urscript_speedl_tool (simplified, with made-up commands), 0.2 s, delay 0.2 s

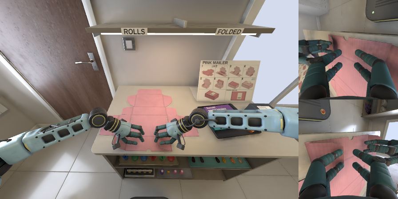R 49 480 248, -67 74 0, -74 -67 0, 21, tips 19 -19 130, 19 18 130, -19 18 130, -19 -18 130. L -54 479 249, 67 74 -1, -74 67 0, 30, tips 19 23 131, 19 -23 131, -19 -23 131, -19 23 131. Base. Head 0 41. Camera 525, 0 66 75, 100 0 0

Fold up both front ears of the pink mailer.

right: speedl(in_tool([-0.145, 0.019, -0.199, 0.00, 0.00, 0.00]), a=5)
right: rq_move(182)
right: set_thumb([0.000, -0.006, -0.003])
right: set_index([0.000, 0.000, 0.000])
right: set_middle([0.000, 0.000, 0.000])
right: set_ring([0.000, 0.000, 0.000])
left: speedl(in_tool([-0.144, -0.018, -0.198, 0.00, 0.00, 0.00]), a=5)
left: rq_move(185)
left: set_thumb([0.000, 0.000, 0.000])
left: set_index([0.000, 0.000, 0.000])
left: set_middle([0.000, 0.000, 0.000])
left: set_ring([0.000, 0.000, 0.000])
set_base([0.000, 0.000, 0.00])
set_head([0.00, 0.00])
